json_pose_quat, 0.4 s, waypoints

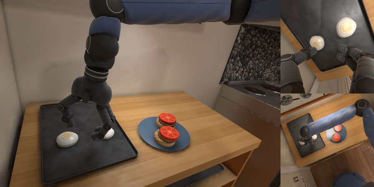R 781 -32 951, 14 11 -98, -78 -59 -18, 62, tips 0 -43 169, 15 42 171, -15 42 171. Base. Camera 403 183 1282, 58 -71 -41, -72 -67 14
{"arm": {"position": [0.781, -0.032, 0.951], "rotation": [0.083, -0.892, 0.443, -0.040], "gripper": 0.062, "thumb": [0.000, -0.043, 0.169], "index": [0.015, 0.042, 0.171], "middle": [-0.015, 0.042, 0.171]}, "base": [0.000, 0.000, 0.000]}

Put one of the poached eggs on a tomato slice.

{"arm": {"position": [0.827, -0.001, 0.934], "rotation": [0.001, -0.906, 0.423, -0.003], "gripper": 0.061, "index": [0.015, 0.041, 0.170]}}
